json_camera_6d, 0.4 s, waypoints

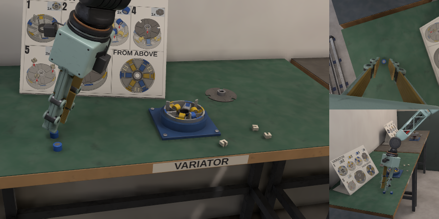R -252 18 930, -41 75 51, 26 -44 86, 36. Camera 529, 7 -88 -47
{"arm": {"position": [-0.252, 0.018, 0.930], "rotation": [-0.875, -0.485, 0.015, 0.261, -0.444, 0.857], "gripper": 0.036}}

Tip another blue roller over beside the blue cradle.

{"arm": {"position": [-0.253, 0.039, 0.941], "rotation": [-0.874, -0.485, 0.025, 0.269, -0.441, 0.856], "gripper": 0.028}}
